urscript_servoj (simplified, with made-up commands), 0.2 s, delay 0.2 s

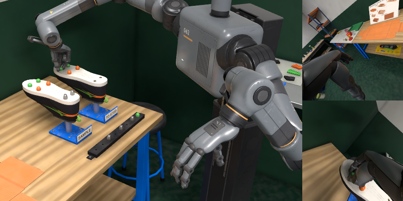R joints 76 88 -101 73 -96 90 -45, 456 -570 196, 2 0 -100, -70 -71 -1, 8, tips 17 34 124, 24 56 124, 6 60 124, -13 42 57. L joints -6 51 42 131 65 -102 10, 413 473 382, 0 0 -100, -100 0 0, 96, tips 17 13 122, 29 -106 123, 6 -107 125, -18 -107 121. Torso joints 747. Base. Camera 880 1077 978, -42 -77 -49, -89 45 5
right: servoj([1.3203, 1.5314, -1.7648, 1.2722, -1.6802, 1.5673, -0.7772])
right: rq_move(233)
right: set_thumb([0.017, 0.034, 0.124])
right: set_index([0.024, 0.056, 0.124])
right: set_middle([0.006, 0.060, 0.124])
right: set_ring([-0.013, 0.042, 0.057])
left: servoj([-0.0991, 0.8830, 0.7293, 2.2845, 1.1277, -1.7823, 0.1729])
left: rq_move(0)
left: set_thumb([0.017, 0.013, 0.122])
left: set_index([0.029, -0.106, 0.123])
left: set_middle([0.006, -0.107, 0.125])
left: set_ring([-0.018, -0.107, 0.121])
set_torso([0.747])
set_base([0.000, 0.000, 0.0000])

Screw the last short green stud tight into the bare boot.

right: servoj([1.1576, 1.3179, -1.6740, 0.7185, -1.2275, 1.8455, -0.2628])
right: rq_move(255)
right: set_thumb([0.018, 0.048, 0.119])
right: set_index([0.024, 0.052, 0.122])
right: set_middle([0.006, 0.054, 0.122])
left: servoj([-0.0999, 0.8821, 0.7319, 2.2855, 1.1293, -1.7839, 0.1725])
set_base([0.000, 0.000, -0.0004])
